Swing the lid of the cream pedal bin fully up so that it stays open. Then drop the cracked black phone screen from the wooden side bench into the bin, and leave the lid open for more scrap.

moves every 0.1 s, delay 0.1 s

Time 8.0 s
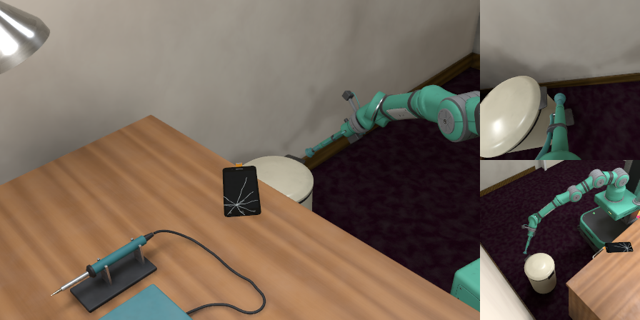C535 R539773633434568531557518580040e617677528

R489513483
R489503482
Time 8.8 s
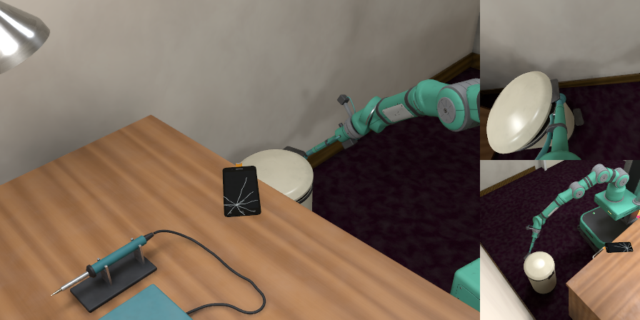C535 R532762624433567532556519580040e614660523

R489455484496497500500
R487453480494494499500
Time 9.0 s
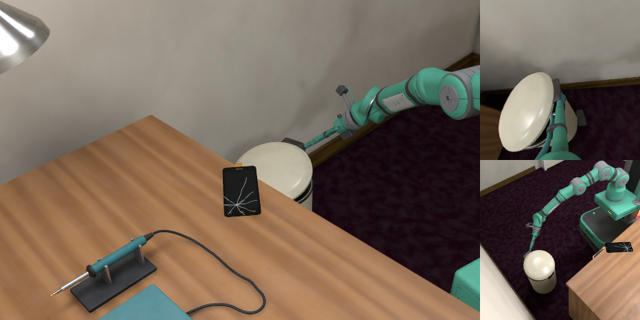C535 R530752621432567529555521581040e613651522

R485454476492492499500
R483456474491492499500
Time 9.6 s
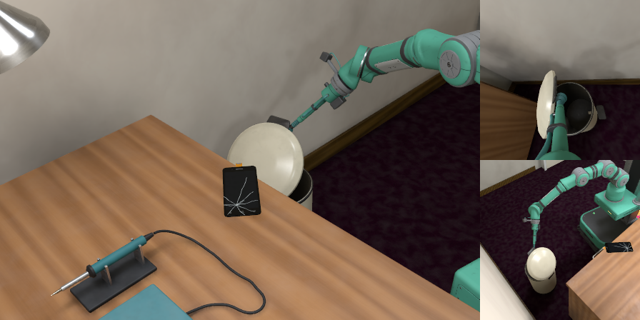C535 R517725603431572504541534584040e609632519

R475470463491492499500
R474475461492492499500
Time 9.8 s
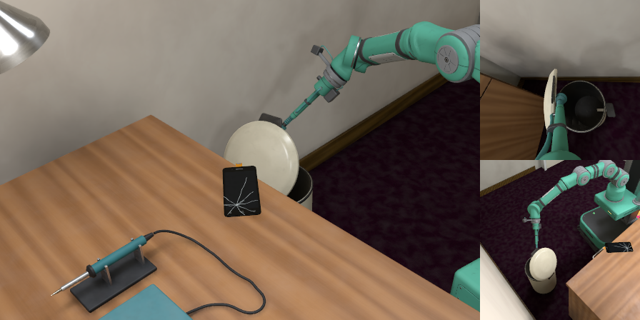C535 R512719595431573495536540584040e606630518

R474480460492492499500
R476486463493493500500
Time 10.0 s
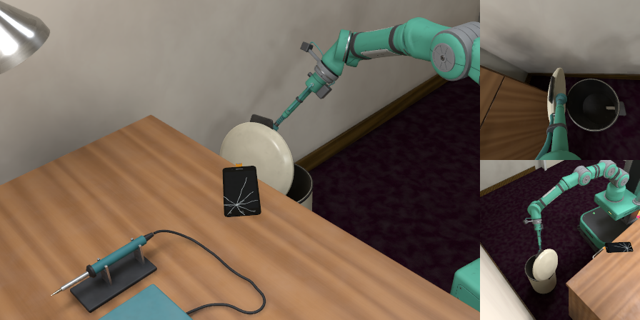C535 R506715586433573487532544584040e603628516

R479491467495495500500
R482494472497497500500
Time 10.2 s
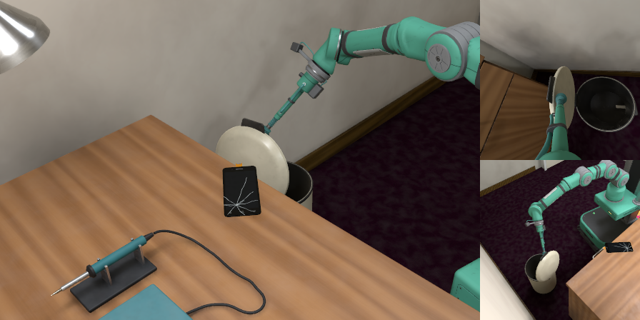C535 R501713579433572482529547583040e600627515

R486496478498498500500
R489498483
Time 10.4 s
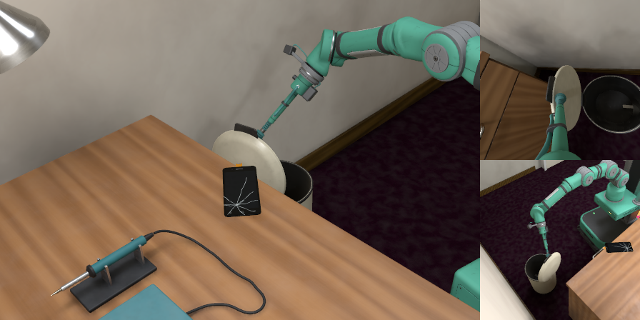C535 R497712574434572480528548583040e598626513

R492498488
R497498494
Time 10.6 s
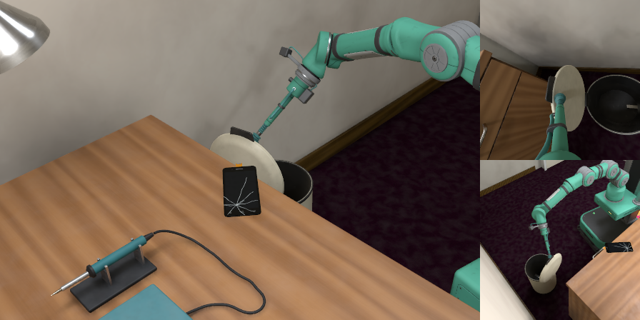C535 R495712571434572479527549583040e597625512

hold
R501499500
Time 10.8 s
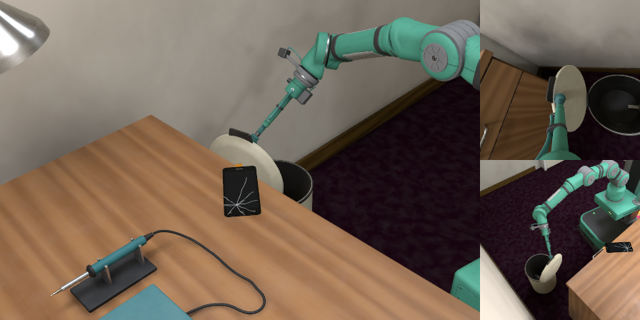C535 R495712571434572479527549583040e597625511

hold
R503495503
R507487509
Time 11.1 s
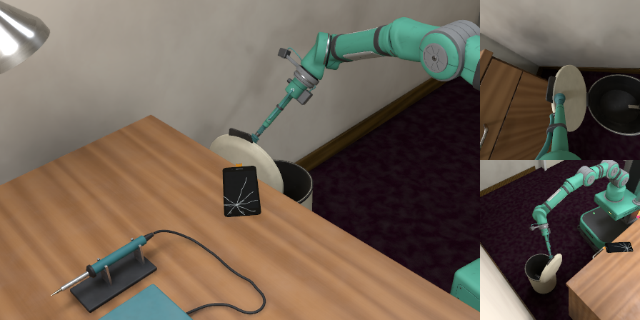C535 R495712571434572479527549583040e597625512

R510477514501500500500
R511467515503500499500
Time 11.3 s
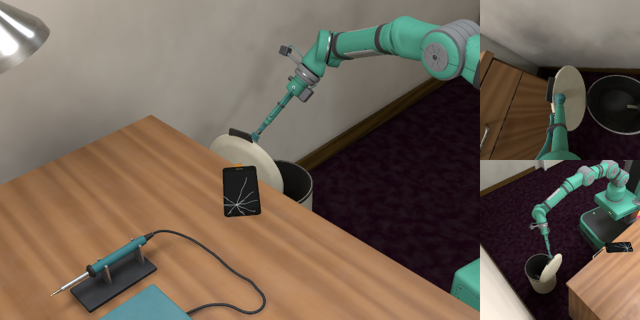C535 R497709574434572480527549583040e599624513

R509458511504500498500
R504450505506501496500
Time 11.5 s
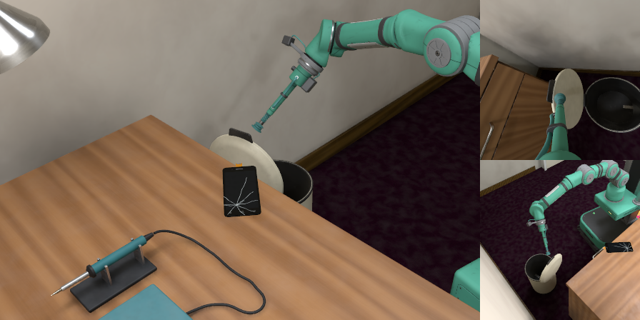C535 R499701577434573481528546584040e600620512

R501448500507502495500
R499446497507502494500
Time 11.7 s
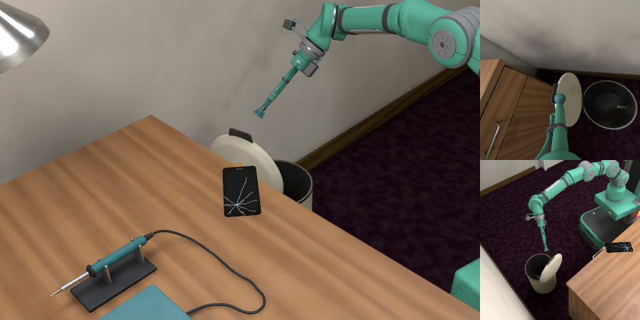C535 R500691577437576486530541586040e601613508

R499447494507502494500
R499447489507502493500
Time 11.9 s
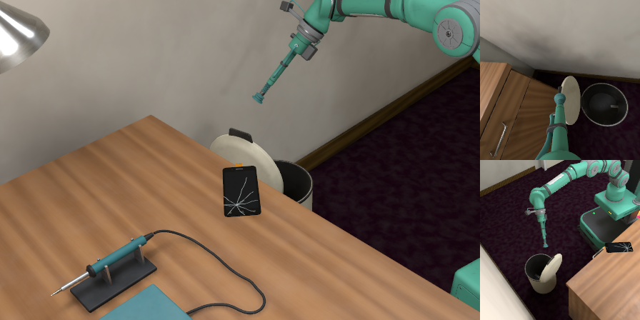C535 R499679577440579491533536587040e601607504

R498450481507501493500
R498455473506501492500
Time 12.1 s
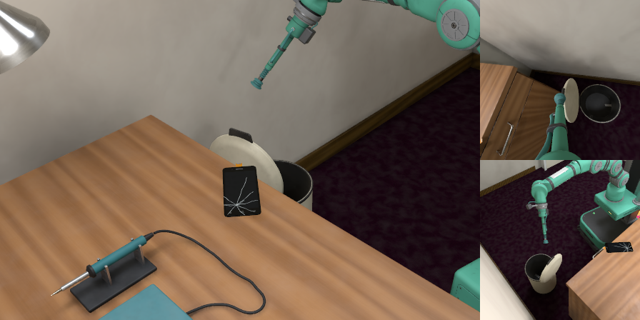C535 R499668574444583496536529589040e600600499

R498463465506501492500
R497471457505500492500
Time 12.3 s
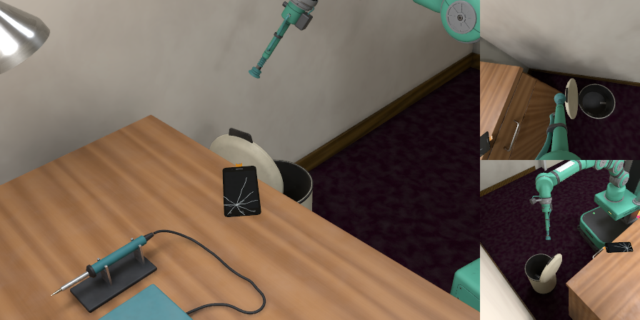C535 R498659567449586500538523589040e600594492

R497482451503499493500
R497491448502499493500
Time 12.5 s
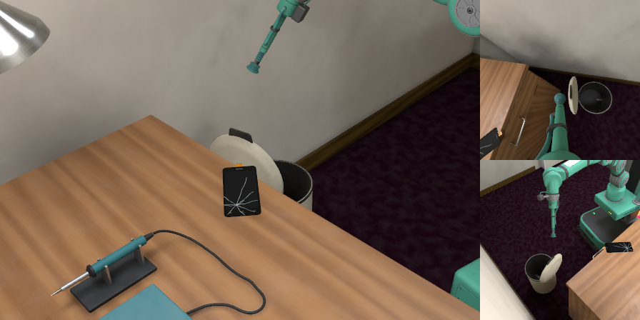C535 R497654558454588503539517590040e601589485

R497497447501499494500
R497501447500498494500
